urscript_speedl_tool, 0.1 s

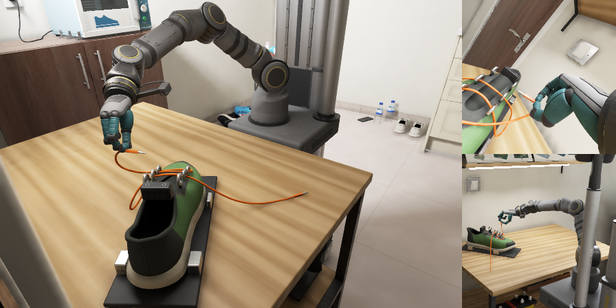R -203 246 459, 9 88 -46, -8 -46 -88, 0, tips 14 32 91, 16 43 92, 5 38 53. Base. Camera 1193, -2 48 87, 100 4 0

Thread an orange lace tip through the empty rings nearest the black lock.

speedl(in_tool([0.002, 0.046, 0.100, 0.00, 0.00, 0.00]), a=5)
rq_move(255)
set_thumb([0.000, 0.022, -0.019])
set_index([0.001, -0.020, -0.020])
set_middle([0.000, 0.000, 0.000])
set_base([0.000, 0.000, 0.00])
